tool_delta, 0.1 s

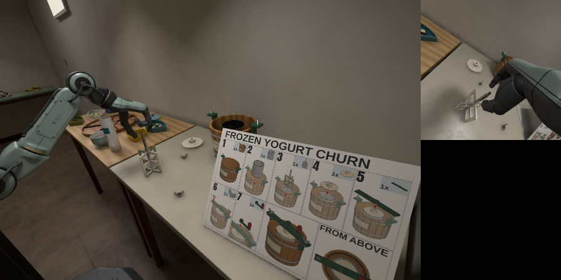R -308 305 711, 6 100 5, 79 -8 60, 24, tips 19 26 149, 20 87 150, 8 52 90, -13 48 80. Base. Camera 505, -5 46 89, 99 10 0

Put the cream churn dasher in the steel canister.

R500498521500500500495t500504500i500495500m500500500r500500501 B500500500
